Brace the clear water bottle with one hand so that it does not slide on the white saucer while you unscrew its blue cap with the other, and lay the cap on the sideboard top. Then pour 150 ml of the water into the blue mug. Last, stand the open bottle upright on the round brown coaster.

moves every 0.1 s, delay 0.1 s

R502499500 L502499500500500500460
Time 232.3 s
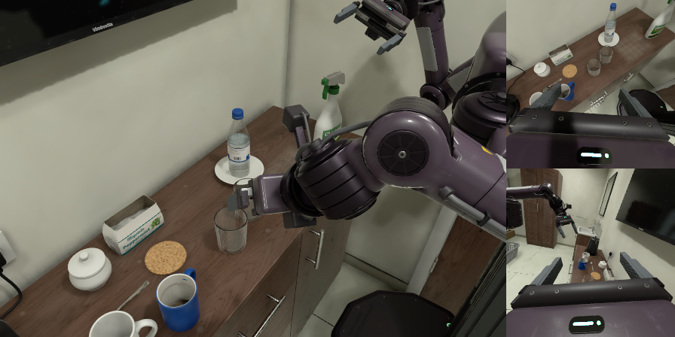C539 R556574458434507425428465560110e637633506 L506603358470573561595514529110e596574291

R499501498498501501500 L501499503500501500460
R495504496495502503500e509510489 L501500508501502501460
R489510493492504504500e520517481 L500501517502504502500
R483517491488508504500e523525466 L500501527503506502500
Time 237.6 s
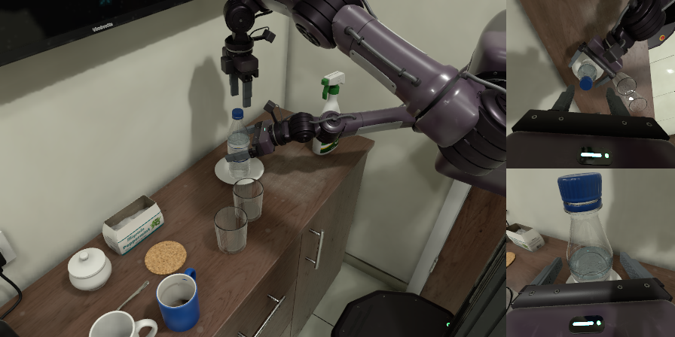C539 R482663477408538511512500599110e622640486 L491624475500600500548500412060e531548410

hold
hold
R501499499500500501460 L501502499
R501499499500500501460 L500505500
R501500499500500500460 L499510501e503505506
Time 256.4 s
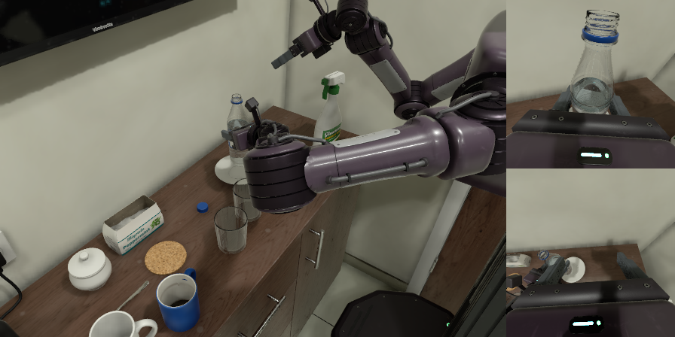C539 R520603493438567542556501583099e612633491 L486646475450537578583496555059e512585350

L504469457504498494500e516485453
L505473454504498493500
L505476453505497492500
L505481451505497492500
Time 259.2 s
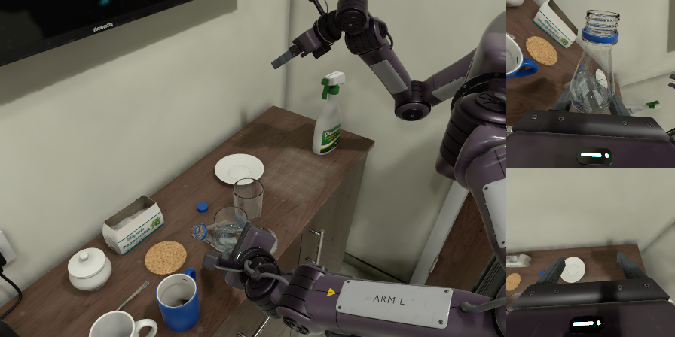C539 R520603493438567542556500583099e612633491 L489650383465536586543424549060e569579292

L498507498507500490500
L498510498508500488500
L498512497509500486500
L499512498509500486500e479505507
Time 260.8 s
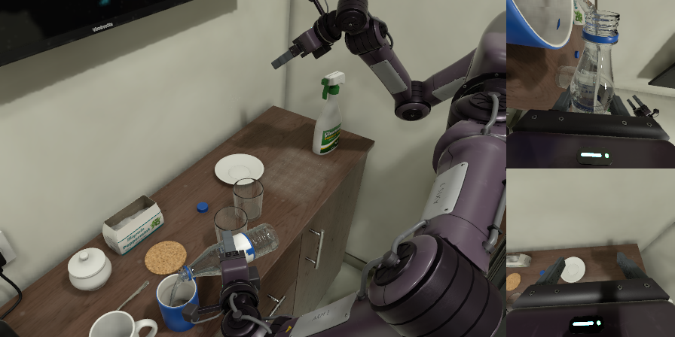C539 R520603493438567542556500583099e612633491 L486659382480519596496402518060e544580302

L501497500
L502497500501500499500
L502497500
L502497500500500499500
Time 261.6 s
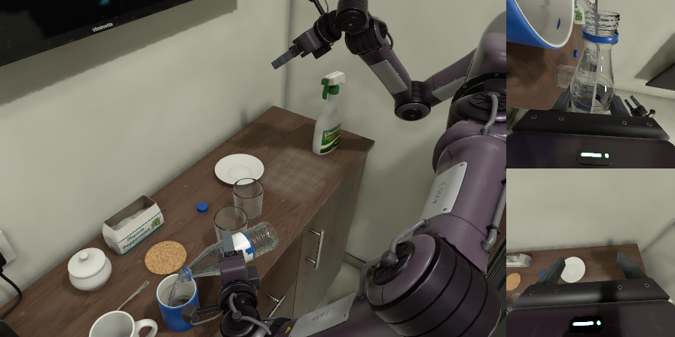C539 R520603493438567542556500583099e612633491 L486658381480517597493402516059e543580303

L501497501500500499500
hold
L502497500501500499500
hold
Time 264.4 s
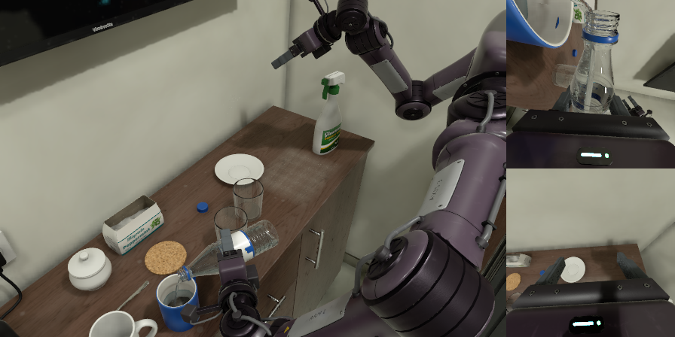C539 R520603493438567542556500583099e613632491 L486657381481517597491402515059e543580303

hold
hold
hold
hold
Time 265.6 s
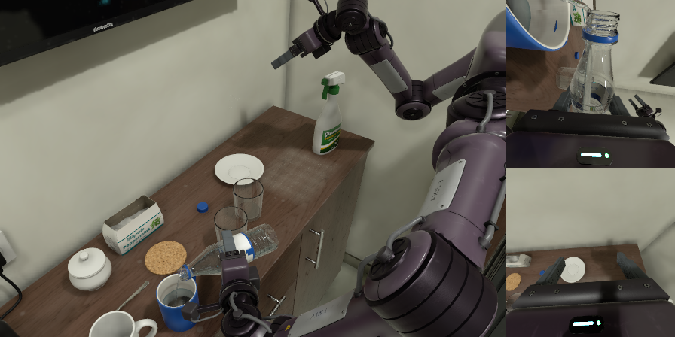C539 R520603493438567542556500583099e613632491 L486659382478521595504403522059e545578302

L503493500490500515500
L503488501490500515500
L504485502490500514500
L506484502490500514500
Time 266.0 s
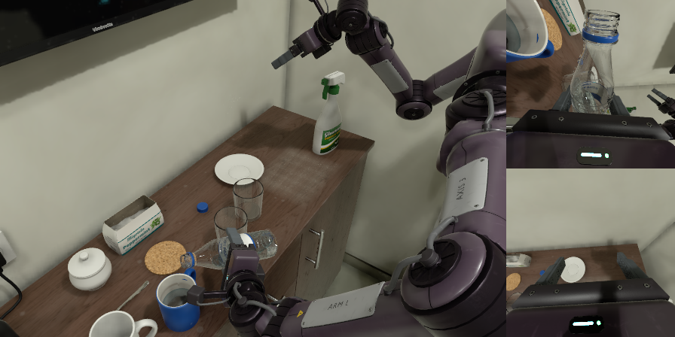C539 R520603493438567542556500583099e613632491 L487656382472530591526411538059e554573297

L507484503491500515500
L508483505491501515500
L509483506491501515500
L510484506491500514500
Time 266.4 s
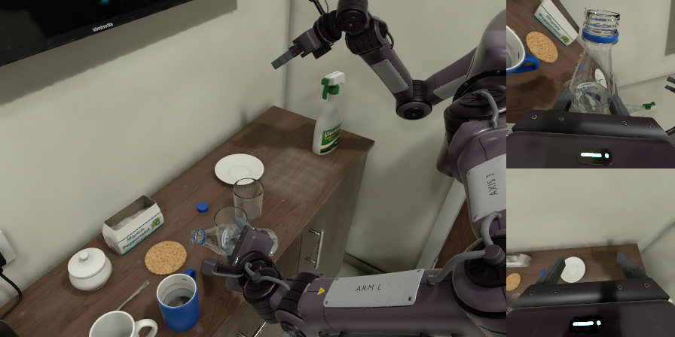C539 R520603493438567542556500583099e613632491 L489649384464537586545426550059e562567294

L507485506491498513500
L501486505490496511500
L492489503489493508500
L482492501489491506500
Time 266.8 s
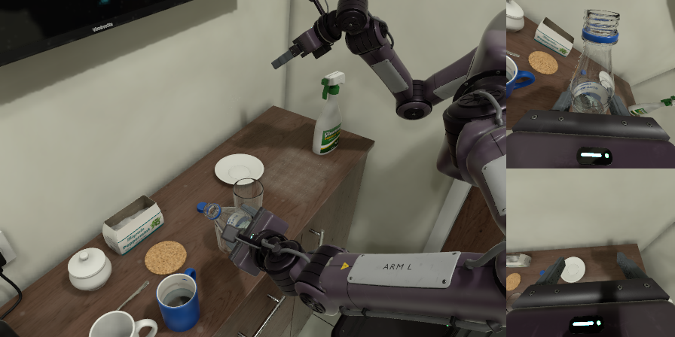C539 R520603493438567542556500583099e613632491 L490644386453542578554444563059e566564294

L475494500489489505500
L472495500490487504500
L471496501490486504500
L471497501490485504500
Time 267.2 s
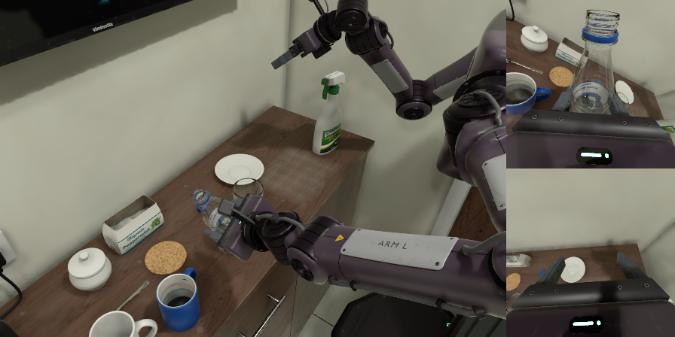C539 R520603493438567542556500583099e613632491 L480642386440549563547458578059e563565294

L472498502491485504500
L472499503491485505500
L472500504491485505500
L473501505492485505500
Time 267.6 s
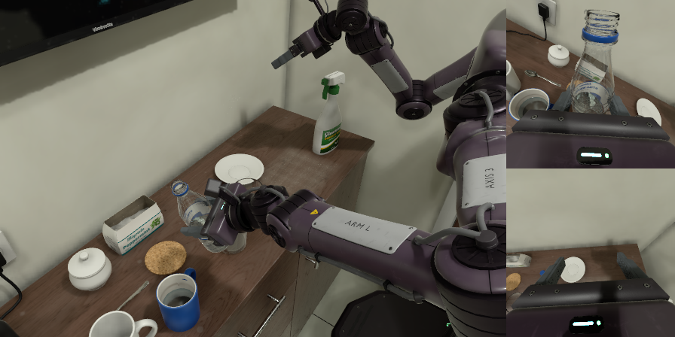C539 R520603493438567542556500583099e613632491 L467642386425553539530474592059e552570298

L474501506492485505500
L475503507492484506500
L475503509493484506500
L476505509494484506500
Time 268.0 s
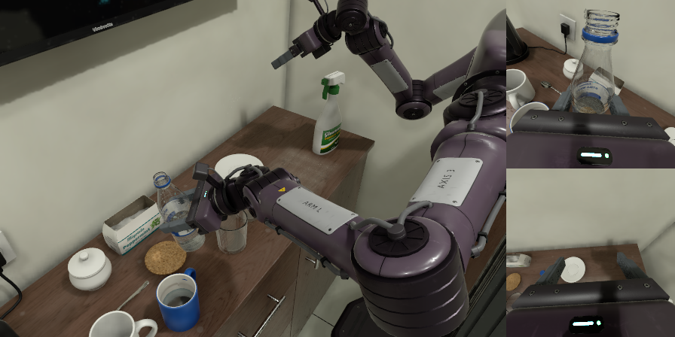C539 R520603493438567542556500583099e613632491 L453644389413549510506490599059e534580311

L477506510494485507500
L480509510495487506500
L486513508496490505500
L491518505498492504500
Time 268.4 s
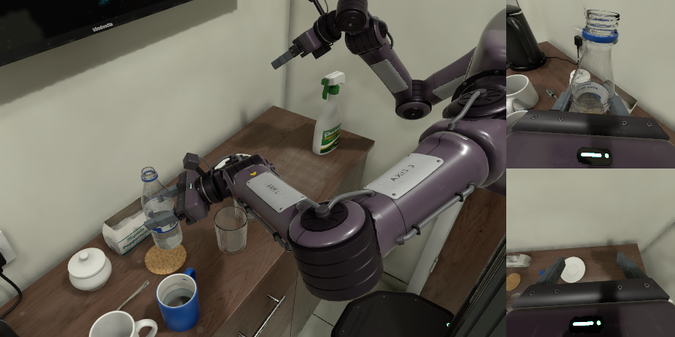C539 R520603493438567542556500583099e613632491 L442647393409540488485498599059e522588325

L496520503499496502500
L500520501
L501514500500500500500
L502508500
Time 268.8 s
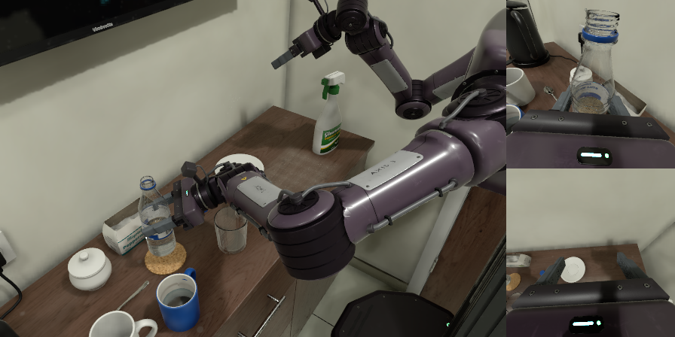C539 R520603493438567542556500583099e613632491 L440657394409538482480499598059e520591331

L502503501
hold
hold
hold
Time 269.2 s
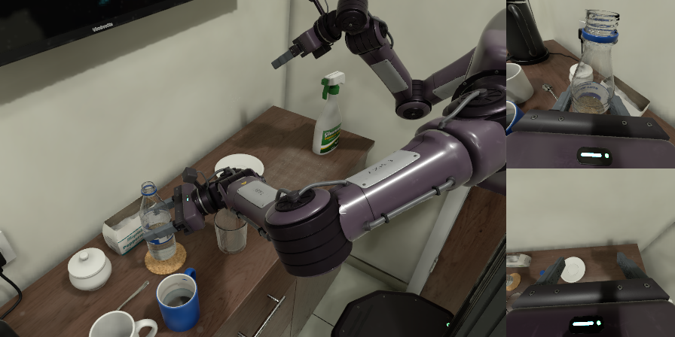C539 R520603493438567542556500583099e613632491 L440658394409538482480499598059e519591332

L502501500
L502503500499500501500
L502506500
L501507500
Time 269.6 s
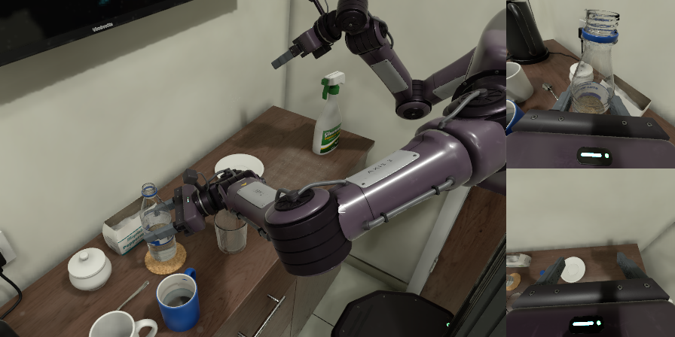C539 R520603493438567542556500583099e613632491 L440660394409537482480500598059e519591332

L502507500
L502505500
L502503500
L502501500
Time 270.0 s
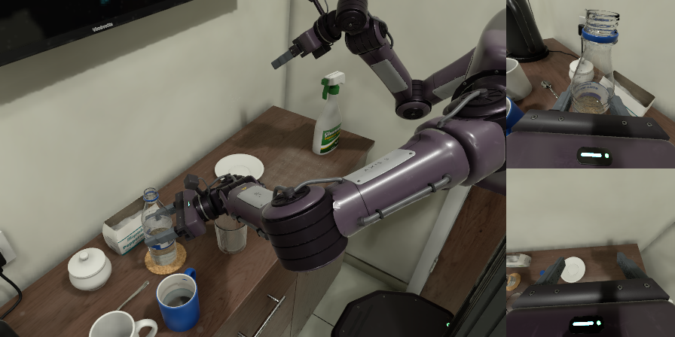C539 R520603493438567542556500583099e613632491 L440663394409537482480500598059e518592334

hold
hold
L501499500
hold
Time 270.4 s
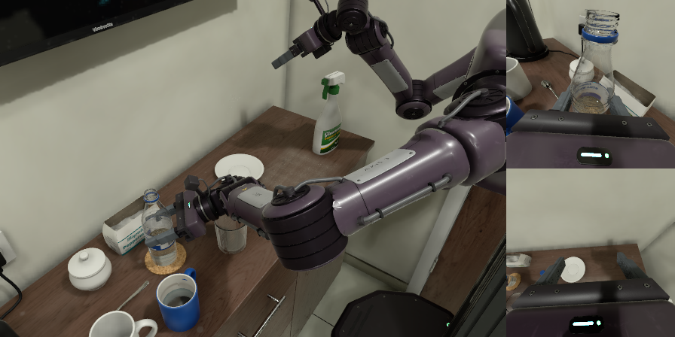C539 R520603493438567542556500583099e613632491 L440663394409537481480500598059e518592334

hold
hold
L501499500500500500535
hold
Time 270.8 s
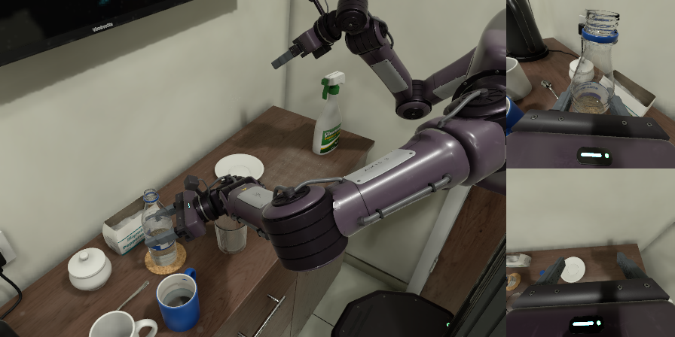C539 R520603493438567542556500583099e613632491 L440663394409537482480500598059e518592334

hold
hold
L502499500500500501500
L502498500
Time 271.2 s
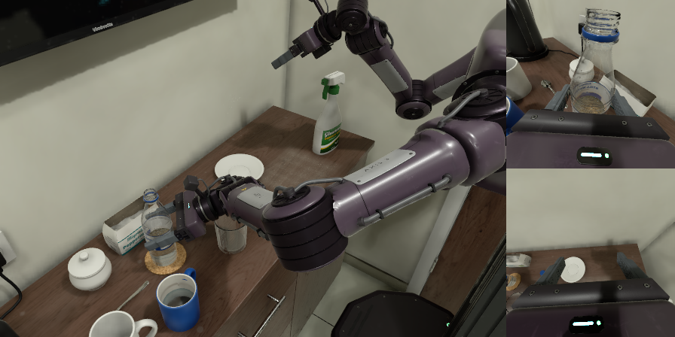C539 R520603493438567542556500583099e613632491 L440663394409537482480500598089e518592334

hold
L503498501
L507498501
L513495502
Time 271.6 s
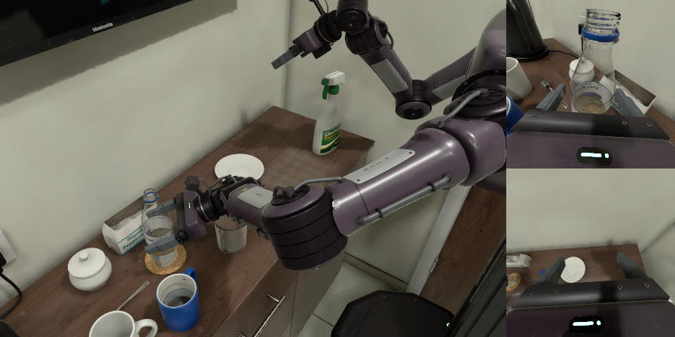C539 R520603493438567542556500583099e613632491 L441663394409537482480500598094e518592334

L519491503
L525487504
L531484505500500499500
L534481504500501497500
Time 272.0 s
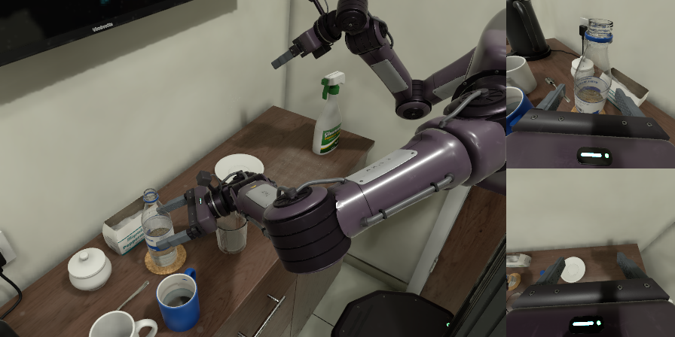C539 R520603493438567542556500583099e613632491 L450659396409537482480500598094e520591331

L534479501500503495500
L529480499500503494500
L521484499500502495500
L516487498500502496500
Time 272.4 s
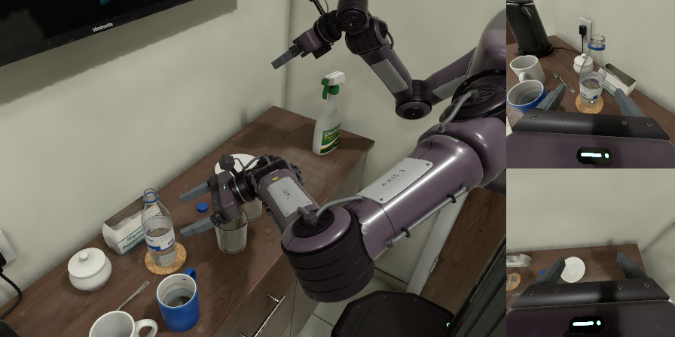C539 R520603493438567542556501583099e613632491 L462652397411543485484500599094e526593323

L514486499501502496500
L515486499501503496500
L516486499501503496500e521520488
L516484498501502495500e525526491
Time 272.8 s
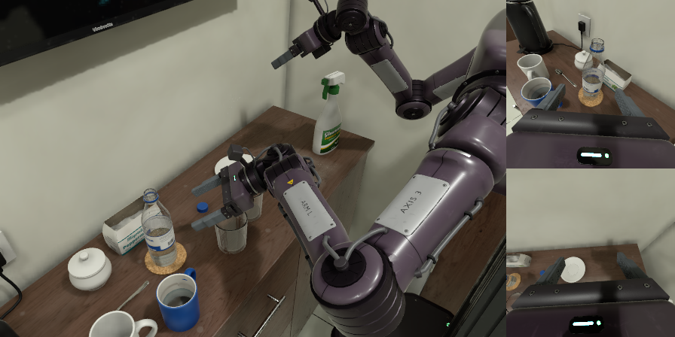C539 R520603493438567542556501583099e613632491 L470646396414550490489501599094e537603314

L517484497500502495500e530532494
L517484496500503495500e530533498
L513486496500502496500e525528501
L509491497500501498500e518521504
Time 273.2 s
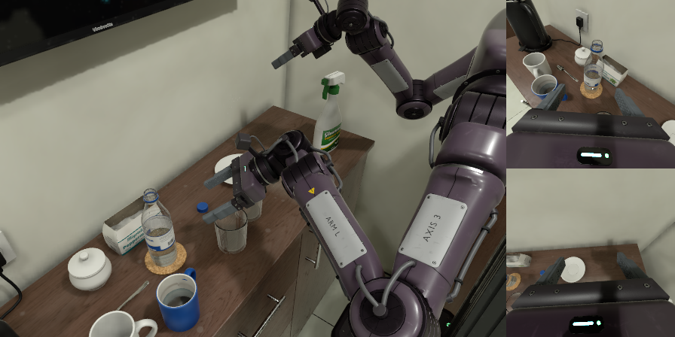C539 R520603493438567542556500583099e613632491 L477639395419558494493501600094e550617313

L504495499e508510503
Le501503501
L501499500e499500501
Le499500501
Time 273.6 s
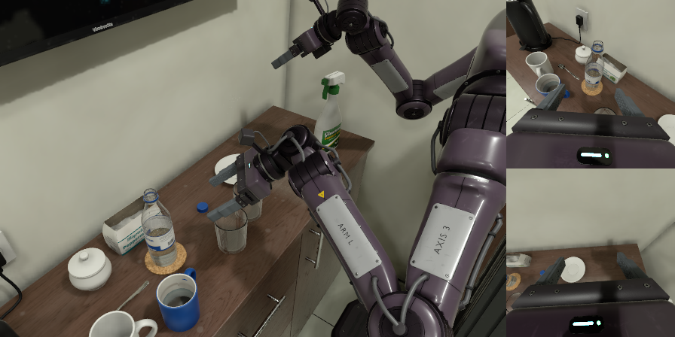C539 R520603493438567542556500583099e613632491 L478638395419558494494501600094e553619313

Le499501501
Le499502501
Le499502502
Le500501502
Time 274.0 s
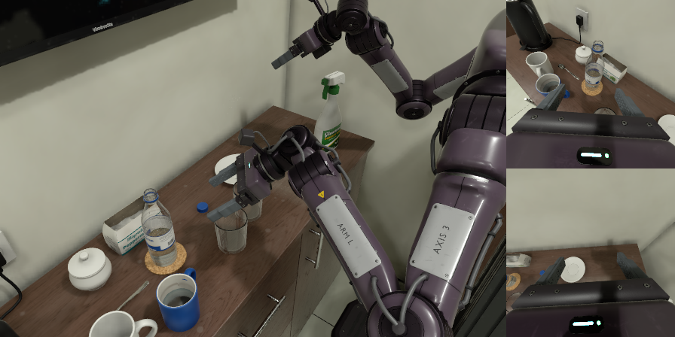C539 R520603493438567542556500583099e613632491 L478638395419558494493501600094e552619313

Le500501501
hold
hold
hold
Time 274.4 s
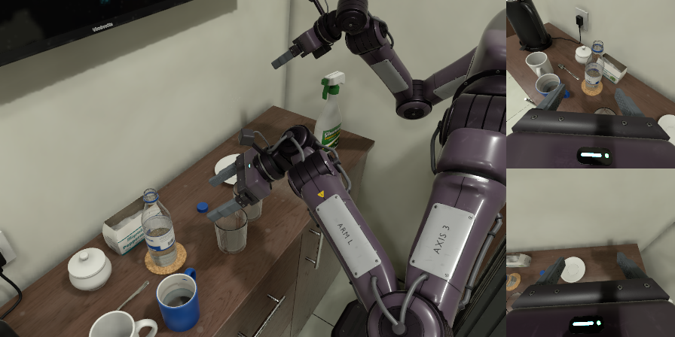C539 R520603493438567542556500583099e613632491 L478638395419558494493501600094e553619313

hold
hold
hold
hold
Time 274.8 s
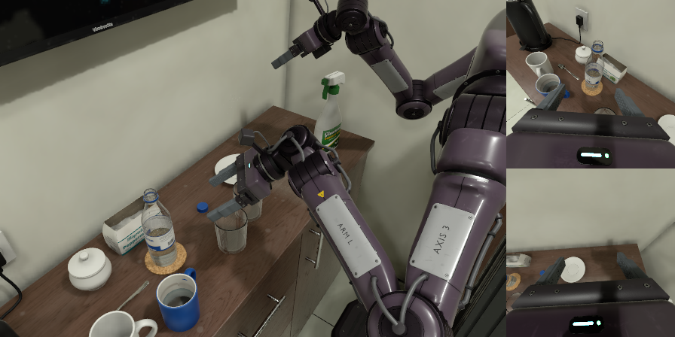C539 R520603493438567542556500583099e613632491 L478638395419558494493501600094e553619313

hold
hold
hold
hold
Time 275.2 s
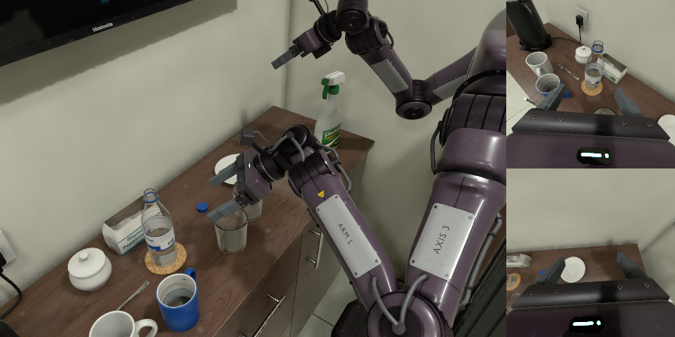C539 R520603493438567542556500583099e613632491 L478638395419558494493501600094e553619313

hold
hold
hold
hold
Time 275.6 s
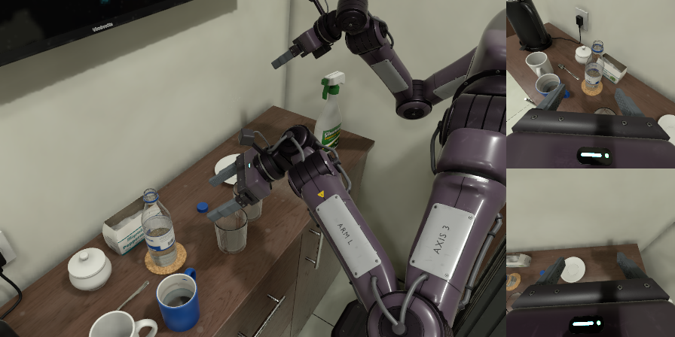C539 R520603493438567542556500583099e613632491 L478638395419558494493501600094e553619313

done
